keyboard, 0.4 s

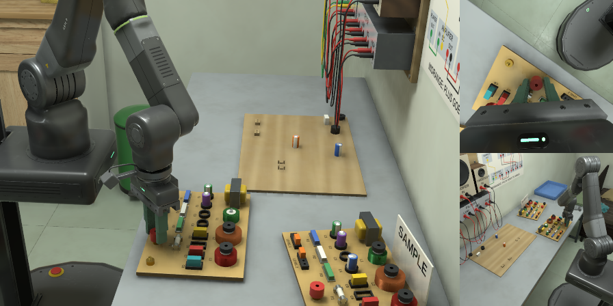R -138 698 1011, 0 100 0, -59 0 81, 31. Base. Camera 735, 0 46 89, 100 -1 0

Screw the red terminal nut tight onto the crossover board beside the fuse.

> q50
